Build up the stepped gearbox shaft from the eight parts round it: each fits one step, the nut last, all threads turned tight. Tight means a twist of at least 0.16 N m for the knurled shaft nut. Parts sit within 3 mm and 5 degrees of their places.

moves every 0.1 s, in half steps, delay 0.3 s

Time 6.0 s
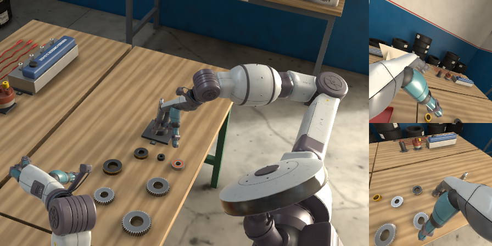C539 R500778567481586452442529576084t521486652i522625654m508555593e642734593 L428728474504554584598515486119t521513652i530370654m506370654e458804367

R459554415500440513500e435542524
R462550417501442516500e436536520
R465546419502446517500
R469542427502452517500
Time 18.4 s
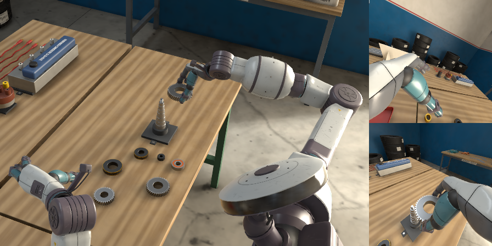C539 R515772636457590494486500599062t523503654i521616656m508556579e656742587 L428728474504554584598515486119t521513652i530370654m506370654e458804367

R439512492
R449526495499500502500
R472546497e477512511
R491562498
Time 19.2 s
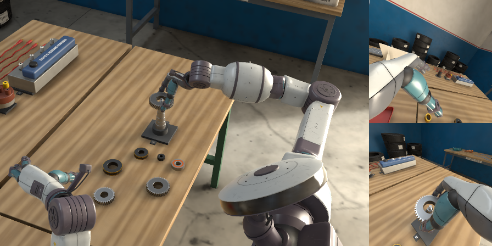C539 R498785634457590493486501599062t523503654i521616656m508556579e640746595 L428728474504554584598515486119t521513652i530370654m506370654e458804367

R500564500
R501558498
R503548500
R503538500
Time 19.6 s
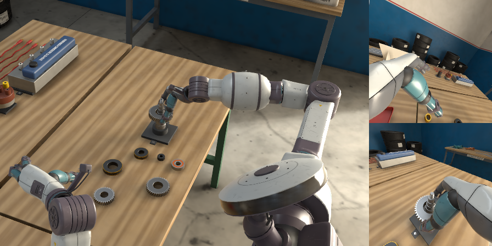C539 R498801634457590493486500599062t523503654i521616656m508556579e641745594 L428728474504554584598515486119t521513652i530370654m506370654e458804367

R501528498
R501518498e496512502
R501506498e500506500
Re500504500
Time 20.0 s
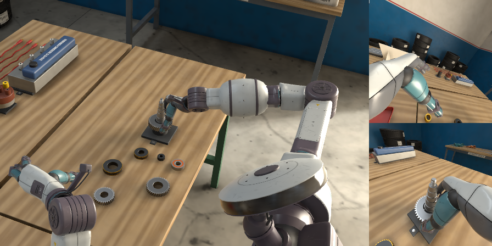C539 R498811634456590493486500599062t523503654i521616656m508556579e640745595 L428728474504554584598515486119t521513652i530370654m506370654e458804367

hold
Rt501539497
R500502497t502529499i502476502
R501500498t501510500i501492501
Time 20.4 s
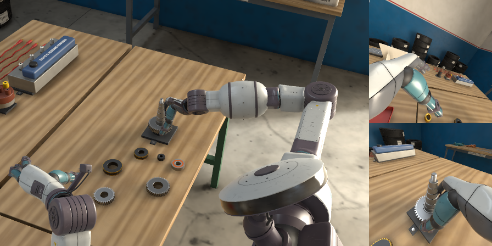C539 R498814634457590493486501599062t523503654i521616656m508556579e640746595 L428728474504554584598515486119t521513652i530370654m506370654e458804367

R501498498t501500500i500499500
R501496498t500499500i500499500
R503492500t500499500i500500501
R510482500t500499500
R519466502t500497500i500501500
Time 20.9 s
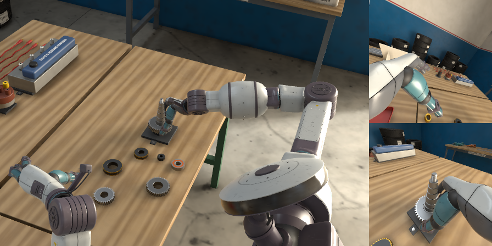C539 R498814634456590493486501599064t523503654i520618656m508556579e639746595 L428728474504554584598515486119t521513652i530370654m506370654e458804367

R530442503t500497500i500502499
R539422504500498500500i500504499m500500501
R545410506500496500500t499495500i500505499m500499506
R548404506500492500500t499494500i501507498m500500507
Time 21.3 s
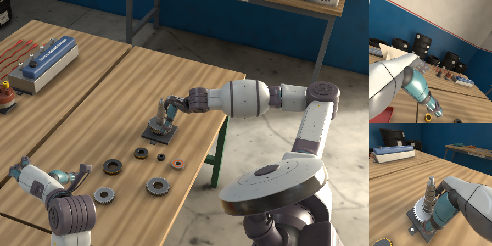C539 R500810634456590493486500599066t523500654i521617656m508556579e642745594 L428728474504554584598515486119t521513652i530370654m506370654e458804367

R545400503500490500500t499495500m500500507e542490474
R538398499498490499500m500500507e533496479
R515404479498490499500m500499506e514500491
R489416457500490500500m500499505e492502504
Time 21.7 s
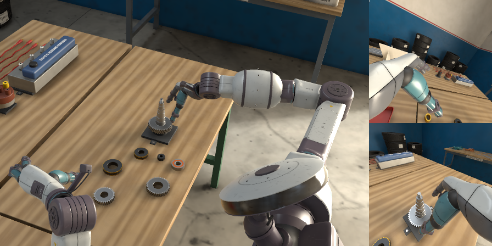C539 R509792635456590493483500599074t522494654i521622655m508555584e651741589 L428728474504554584598515486119t521513652i530370654m506370654e458804367

R456444438500490500500
R432468430500488500500
R419488425500488497500
R419496425498488499500
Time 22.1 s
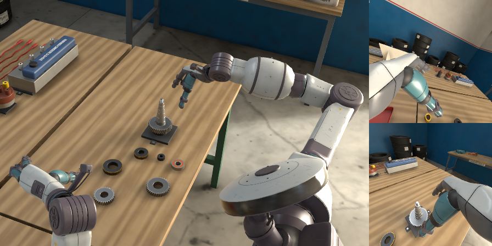C539 R512772631457590490476500597077t522492654i522624654m508555591e655741587 L428728474504554584598515486119t521513652i530370654m506370654e458804367

R419498425500488500500
R419496425500488500500
R419496425500488500500
R419498425500488500500
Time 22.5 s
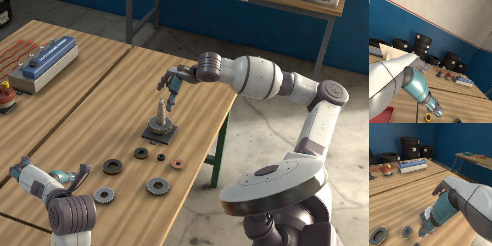C539 R497768615459590486468500595077t522492654i522624654m508555592e643743593 L428728474504554584598515486119t521513652i530370654m506370654e458804367

R419498425500488500500
R419504425499488502500
R422520430499488502500
R430542436500488500500e426522512
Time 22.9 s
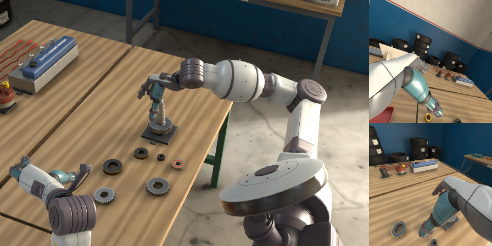C539 R481767599460590483461500592077t522492654i522624654m508555592e625748600 L428728474504554584598515486119t521513652i530370654m506370654e458804367

R447570451500488500500
R462588467500488500500
R484604485500490500500
R495608496500490503500
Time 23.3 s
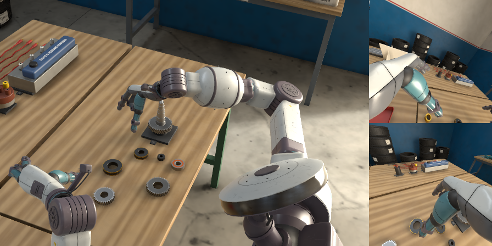C539 R465771584462590479453500588077t522492654i522624654m508555592e607754604 L428728474504554584598515486119t521513652i530370654m506370654e458804367

R500606503500492503500
R500596503499494502500
R500572503500496500500
R502550501500496500500
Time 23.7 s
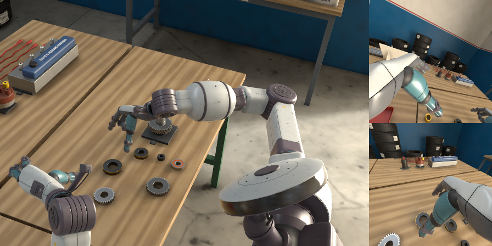C539 R460791579464590477446500584077t522492654i522624654m508555592e605757604 L428728474504554584598515486119t521513652i530370654m506370654e458804367

R502524501
R500510500
R500502500
hold
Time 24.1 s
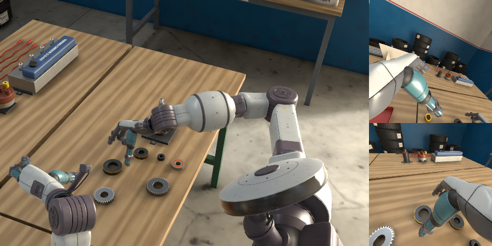C539 R460807580464590475443500582077t522492654i522624654m508555592e607759604 L428728474504554584598515486119t521513652i530370654m506370654e458804367

hold
hold
hold
hold
